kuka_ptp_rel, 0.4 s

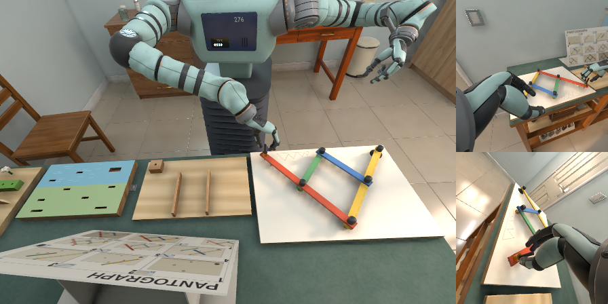R joints 99 23 -96 96 63 -35 50, 431 155 888, 13 9 -99, 25 96 12, 21, tips 13 22 105, 20 56 105, 6 56 105. L joints -49 51 67 127 135 -75 37, 248 449 1030, 16 -62 -77, -97 -25 0, 16, tips 13 -20 105, 13 -60 106, 5 -37 62. Torso joints 231. Base. Camera 887 139 1380, -64 -15 -75, -16 99 -7

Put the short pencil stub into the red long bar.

R: PTP_REL {A1 5.53, A2 4.70, A3 1.46, A4 4.06, A5 9.89, A6 0.12, A7 -0.19}
L: PTP_REL {A1 -0.01, A2 0.02, A3 0.02, A4 0.07, A5 -0.05, A6 0.04, A7 0.06}
L: GRIP(15.8)
